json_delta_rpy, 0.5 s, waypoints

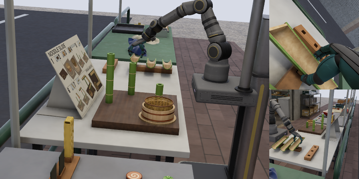R 515 -213 91, 0 0 -100, 100 0 0, 49, tips 15 8 104, 18 69 105, 4 69 105. Base. Camera 399 1877 582, 5 -95 -32, -100 -7 6

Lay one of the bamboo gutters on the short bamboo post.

{"arm": {"position": {"x": 0.7, "y": 0.4, "z": 27.8}, "rotation": {"roll": 0.1, "pitch": 0.1, "yaw": 0.0}, "grip": 0.42, "thumb": {"thumb_x": -0.2, "thumb_y": 10.7, "thumb_z": -0.7}, "index": {"index_x": -0.3, "index_y": -5.6, "index_z": -0.4}, "middle": {"middle_x": 0.2, "middle_y": -6.0, "middle_z": -0.9}}}
